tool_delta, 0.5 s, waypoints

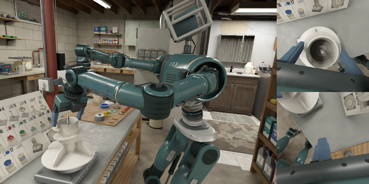R -262 220 865, 0 100 0, -90 0 45, 0. L -272 283 670, -31 91 28, 67 0 75, 92. Base. Camera 507, 1 22 97, 100 -5 0

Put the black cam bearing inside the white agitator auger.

R500500500500500500501 L513502467502498494501 B500500500
